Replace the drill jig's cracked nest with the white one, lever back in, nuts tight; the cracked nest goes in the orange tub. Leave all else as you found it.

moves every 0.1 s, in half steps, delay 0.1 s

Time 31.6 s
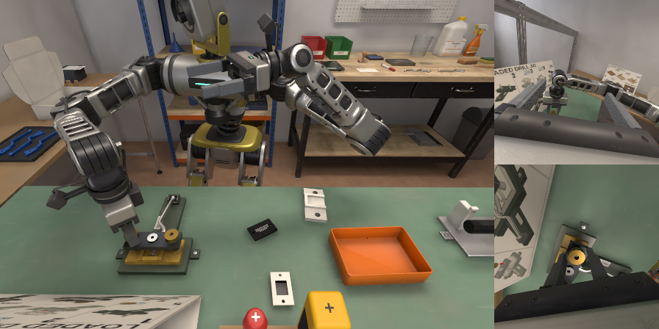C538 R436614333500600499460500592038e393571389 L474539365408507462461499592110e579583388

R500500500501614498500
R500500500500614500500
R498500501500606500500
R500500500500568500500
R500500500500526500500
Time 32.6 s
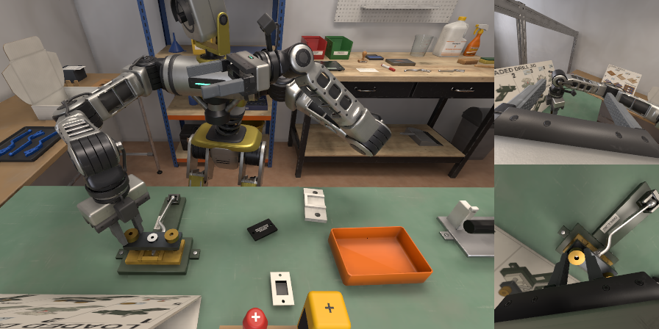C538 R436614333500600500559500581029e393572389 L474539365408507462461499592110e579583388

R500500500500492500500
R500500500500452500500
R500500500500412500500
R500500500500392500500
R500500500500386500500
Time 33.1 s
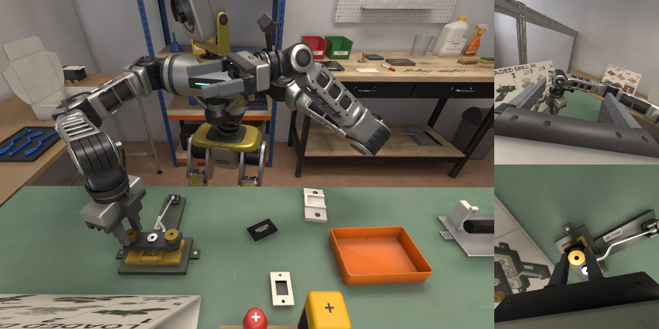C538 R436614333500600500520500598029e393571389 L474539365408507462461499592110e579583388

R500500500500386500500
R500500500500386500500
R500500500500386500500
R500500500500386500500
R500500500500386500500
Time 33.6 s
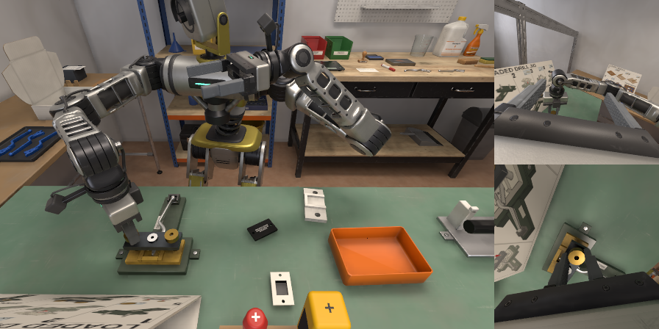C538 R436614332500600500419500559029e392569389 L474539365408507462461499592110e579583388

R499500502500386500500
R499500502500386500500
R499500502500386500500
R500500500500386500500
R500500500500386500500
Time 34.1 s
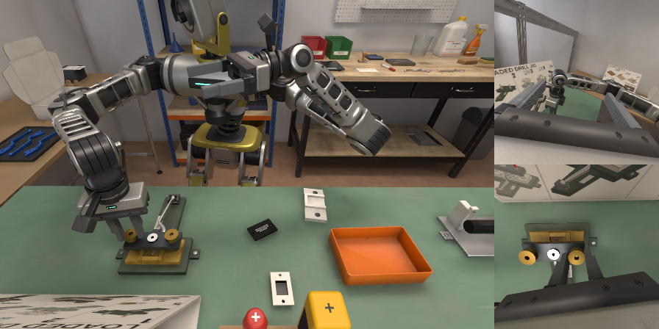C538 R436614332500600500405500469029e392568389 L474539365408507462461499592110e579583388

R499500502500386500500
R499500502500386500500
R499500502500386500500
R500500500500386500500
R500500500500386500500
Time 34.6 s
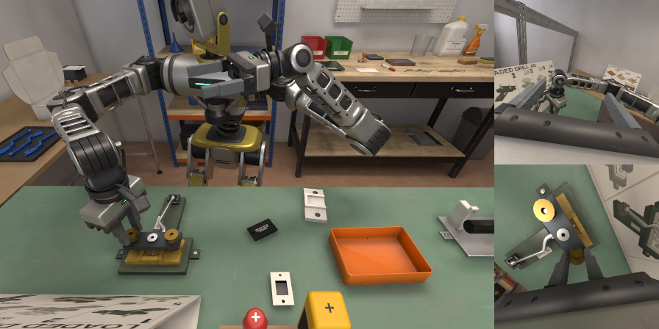C538 R436614333500600500489500401029e392566389 L474539365408507462461499592110e579583388

R500500500500386500500
R500500500500386500500
R500500500500386500500
R500500500500386500500
R500500500500386500500
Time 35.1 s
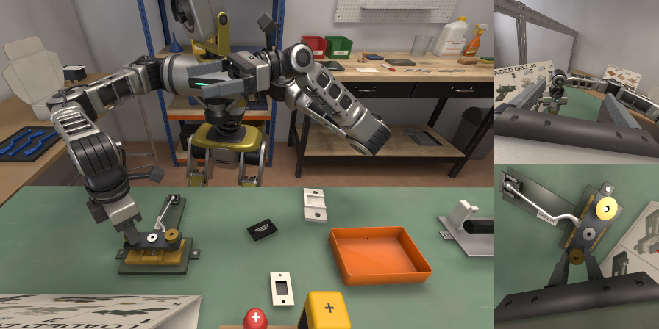C538 R436614333500600500574500432029e392566389 L474539365408507462461499592110e579583388

R500500500500386500500
R500500500500386500500
R500500500501386498500
R500500500501392498510
R500500500500432500500
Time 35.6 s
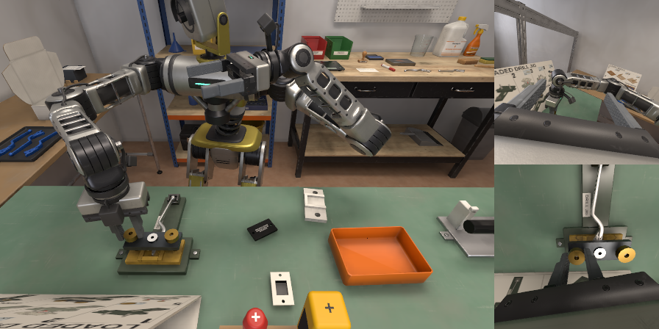C538 R436614333500600500593500538029e392565389 L474539365408507462461499592110e579583388

R500500500500474500500
hold
hold
hold
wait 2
R500500500500546500500
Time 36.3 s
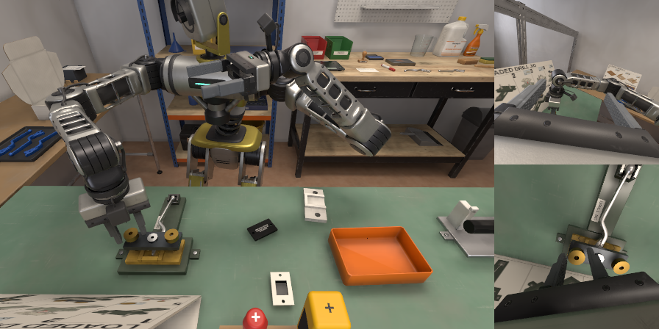C538 R436614333500600500588500548039e392565389 L474539365408507462461499592110e579583388

R500500500500592500500
R500500500500612500500
R500500500500614500500
R500500500500614500500e502510499
R500500500500614500500
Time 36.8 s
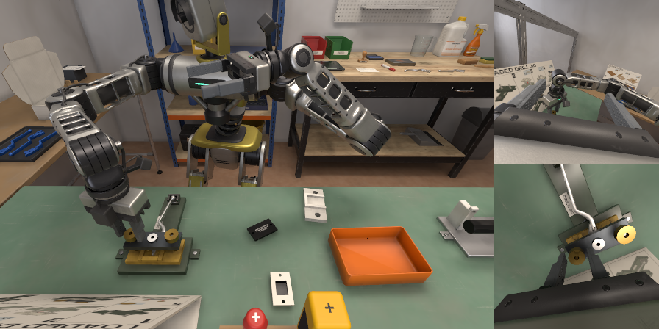C538 R436614333500600500590500457039e392566389 L474539365408507462461499592110e579583388

R500502500500614500500
R500500500500614500500
R500500500500614500500
R500500500500614500500
R500500500500614500500
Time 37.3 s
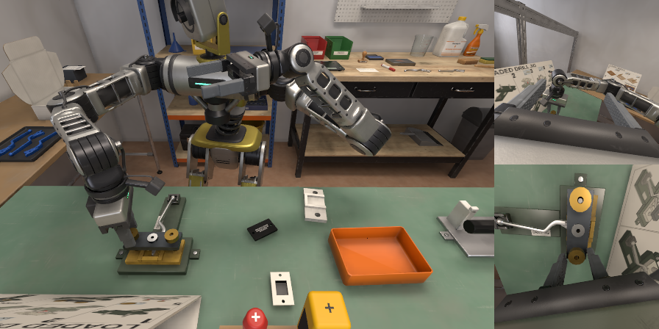C538 R436614333500600500508500400039e392567389 L474539365408507462461499592110e579583389

R500500500500614500500
R500500500500614500500
R500500500500614500500
R500500500500614500500
R502500501500614500500
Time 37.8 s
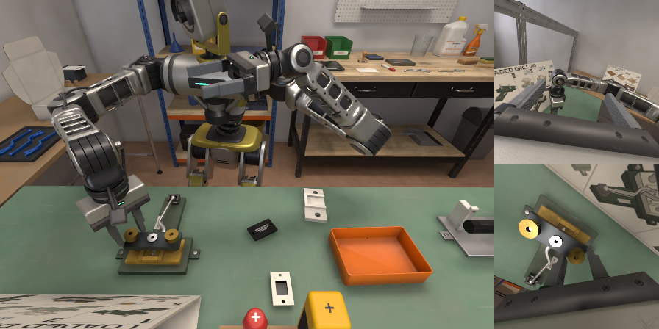C538 R436614333500600500418500443039e392568389 L474539365408507462461499592110e579583389

R502500501500614500500
R500500500500614500500
R500500500500614500500
R500500500500612500500
R500500500500612500500
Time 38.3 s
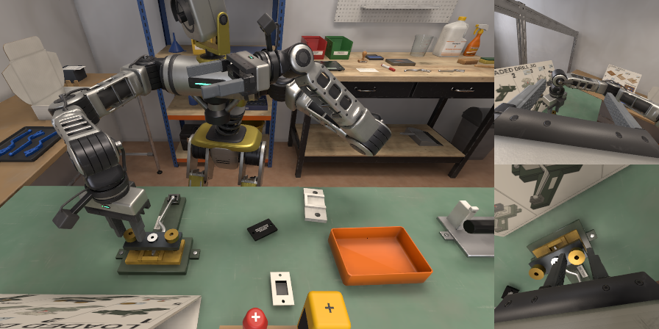C538 R436614333500600500406500533039e392568389 L474539365408507462461499592110e579583389

R500500500500614500500
R500500500502614501500
R500500500502614501500e506514500
R500500500500614500500
R499502502500614500500
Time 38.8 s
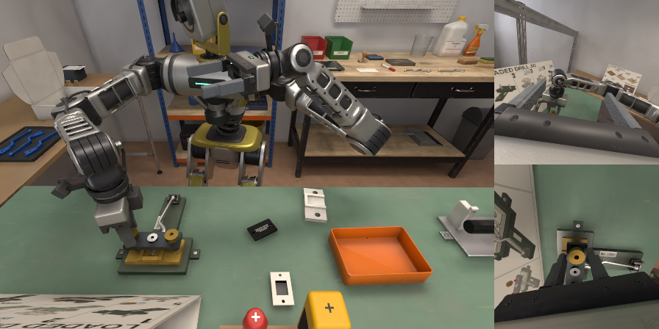C538 R436614333500600500491500600039e393571389 L474539365408507462461499592110e579583389

R498500499500614500500
R500500500500606500500
R500500500500568500500
R500500500500526500500
hold
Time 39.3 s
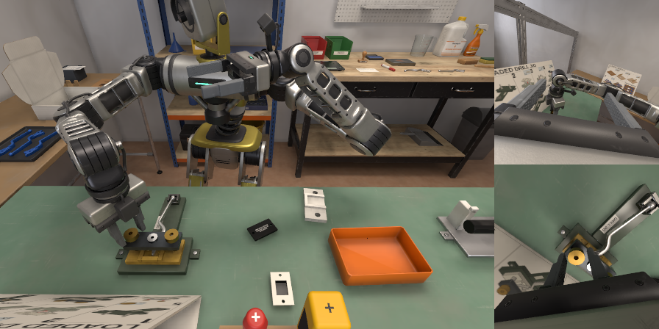C538 R436614333500600500559500581039e393572389 L474539365408507462461499592110e579583389

R500500500500500500461
hold
hold
hold
R500500500500492500500
R500500500500454500500
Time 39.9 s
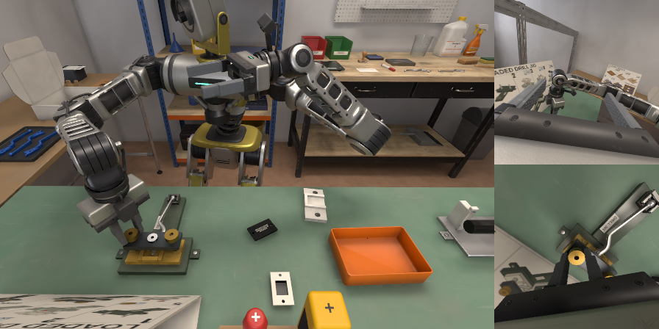C538 R436614333500600500559500581029e393572389 L474539365408507462461499592110e579583389

R500500500500412500500
R500500500500390500500
R500500500500386500500
R500500500500386500500
R500500500500386500500
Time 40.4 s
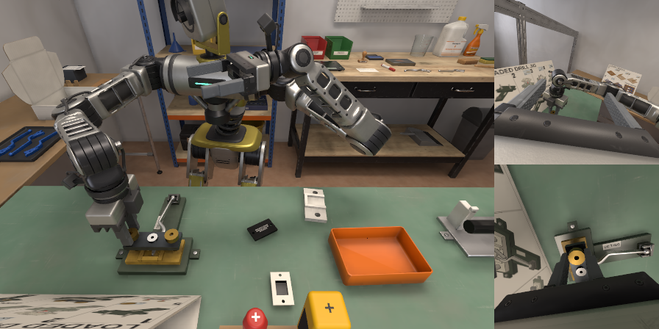C538 R436614333500600500478500598029e393570389 L474539365408507462461499592110e579583389

R500500500500386500500
R500500500500386500500
R500500500500386500500
R499500502500386500500
R499500502500386500500
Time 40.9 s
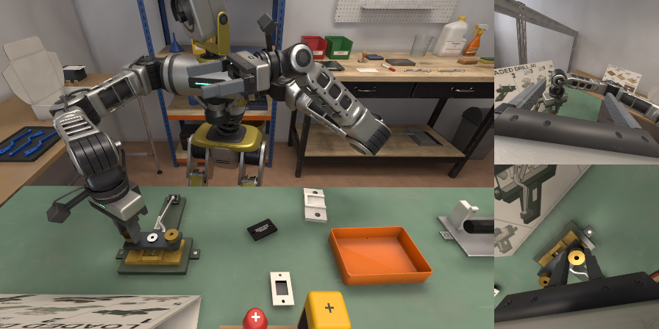C538 R436614332500600500409500540029e393569389 L474539365408507462461499592110e579583389

R499500502500386500500
R499500502500386500500
R499500502500386500500
R499500502500386500500
R499500502500386500500
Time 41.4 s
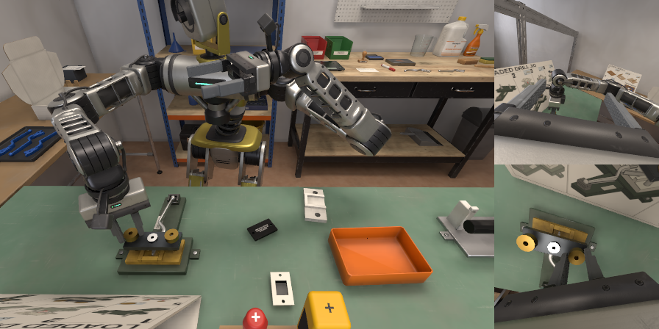C538 R436614332500600500425500433029e392567389 L474539365408507462461499592110e579583389

R499500502500386500500
R499500502500386500500
R500500500500386500500
R500500500500386500500
R500500500500386500500
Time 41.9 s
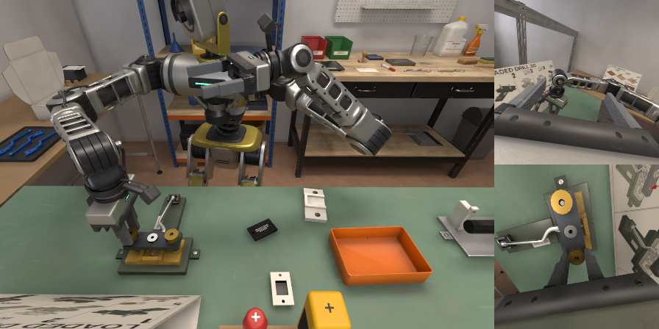C538 R436613333500600500520500402029e392566389 L474539365408507462461499592110e579583389

R500500500500386500500
R500500500500386500500
R500500500500386500500
R500500500500386500500
R500500500500386500500
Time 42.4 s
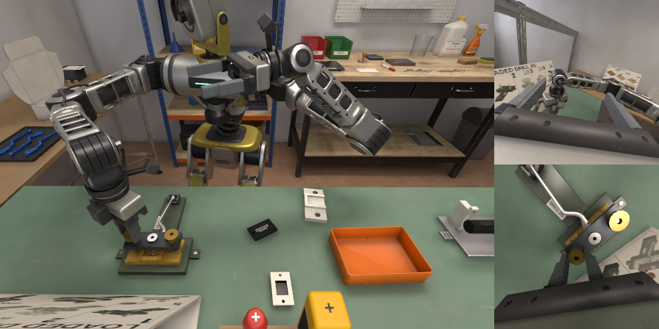C538 R436613333500600500595500468029e392565389 L474539365408507462461499592110e579583389

R500500500500386500500
R500500500500392500510
R500500500500432500509
R500500500500474500500
hold
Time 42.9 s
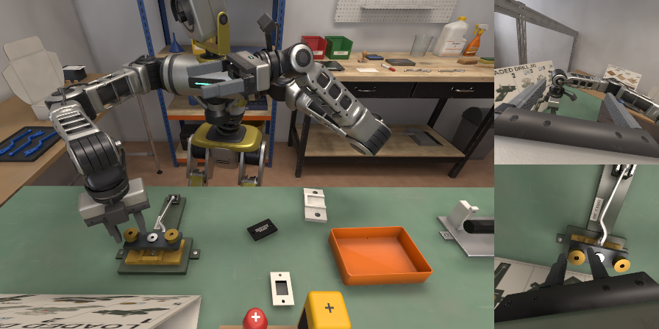C538 R436613333500600500588500548038e392565389 L474539365408507462461499592110e579583389

hold
hold
R500500500500546500500
R500500500500594500500
R500500500500614500500
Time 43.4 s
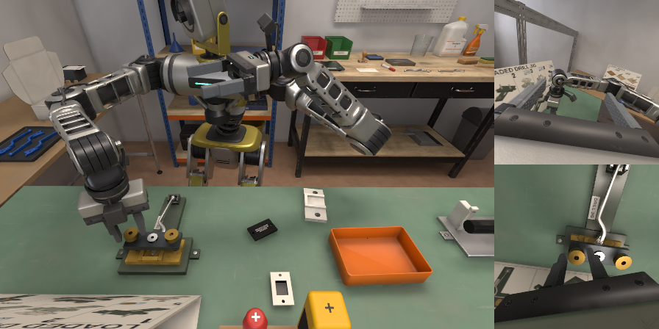C538 R436613333500600500596500528038e392565389 L474539365408507462461499592110e579583389

R500500500500614500500
R500500500500612500500
R500500500500614500500
R500500500500614500500e499510502
R500500500500614500500
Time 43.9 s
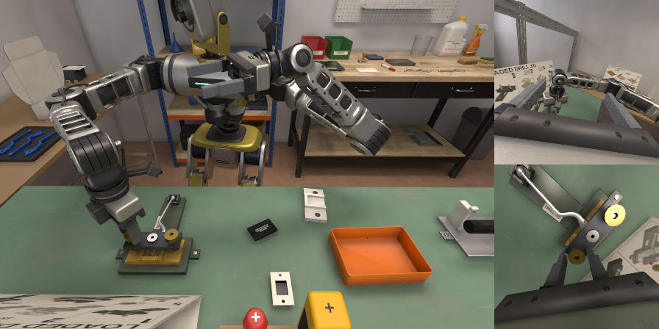C538 R436613333500600500572500431038e392565389 L474539365408507462461499592110e579583389

R500502500500614500500
R500500500500614500500
R500500500500614500500
R500500500500614500500
R500500500500614500500
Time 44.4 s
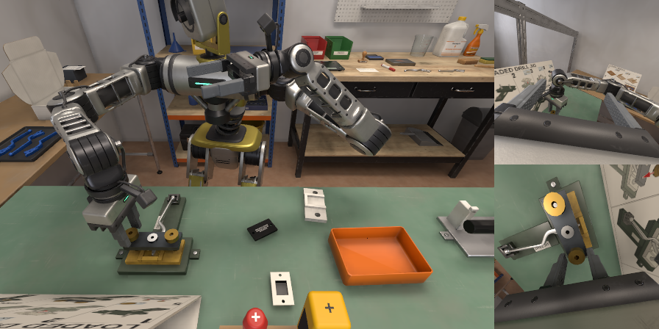C538 R436613333500600500467500406038e392567389 L474539365408507462461499592110e579583389

R500500500500614500500
R500500500500614500500
R500500500500614500500
R500500500500612500500
R502500501500612500500
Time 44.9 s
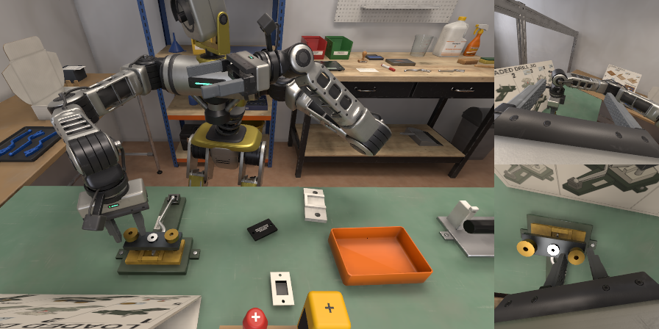C538 R436613333500600500402500481038e392568389 L474539365408507462461499592110e579583389

R502500501500614500500
R500500500500614500500
R498500499500614500500
R498500499500614500500
R500500500500614500500
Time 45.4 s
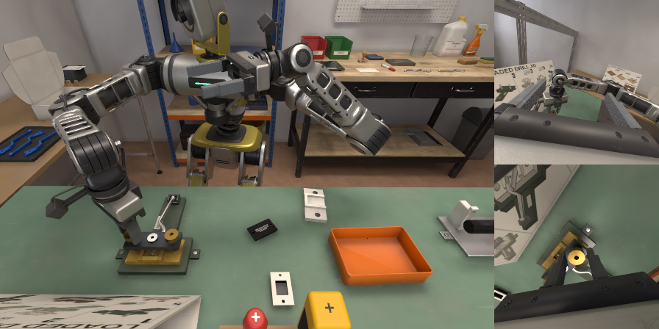C538 R436613333500600500427500568038e392569389 L474539365408507462461499592110e579583389

R500500500502614501500e504512501
R502500501502614501500
R500502500500614500500
R500500500500614500500
R498500499500606500500
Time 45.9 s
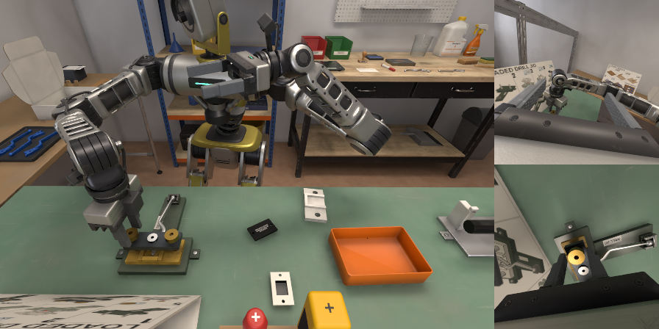C538 R436613333500600500522500598038e393571389 L474539365408507462461499592110e579583389

R500500500500568500500
hold
hold
R500500500500500500462
hold
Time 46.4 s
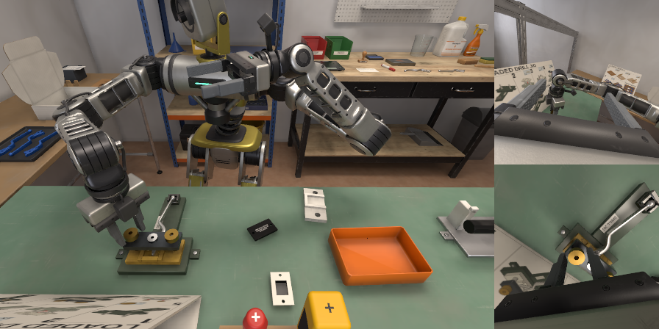C538 R436613333500600500559500581036e393572389 L474539365408507462461499592110e579583389

hold
hold
R500500500500492500500
R500500500500454500500
R500500500500414500500
R500500500500394500500
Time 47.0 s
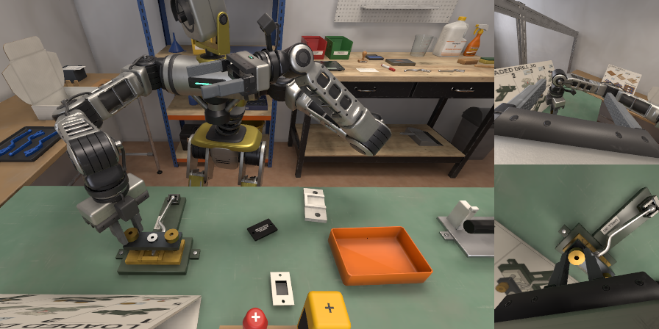C538 R436613333500600500539500592029e393571389 L474539365408507462461499592110e579583389

R500500500500390500500
R500500500500388500500
R500500500500388500500
R500500500500388500500
R500500500500390500500
